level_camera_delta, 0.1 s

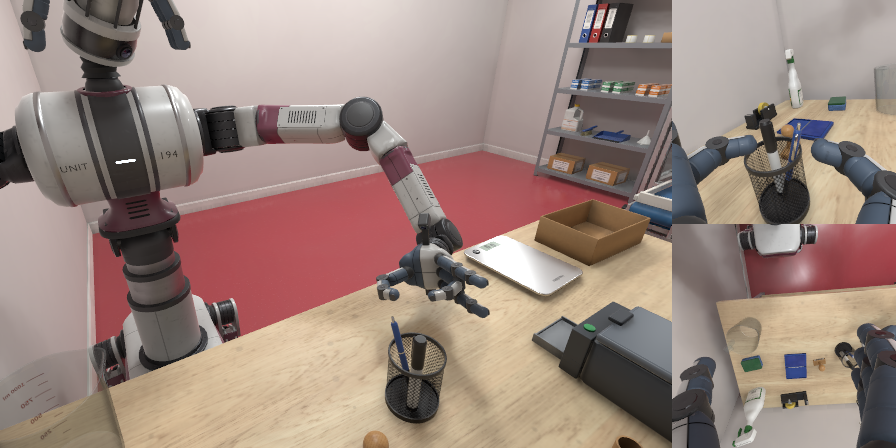R -264 -8 484, 0 100 0, 85 0 52, 126, tips 0 -75 145, 23 74 147, 0 74 147, -23 74 147. L 114 350 450, -41 -7 -91, -89 26 38, 45, tips 0 32 130, 23 -100 132, 0 -30 131, -23 -97 134. Camera 495, 0 45 90, 100 1 0

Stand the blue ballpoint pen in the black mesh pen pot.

R500500500 L516475538500501500501t500501500i500497497m500500500r500496496
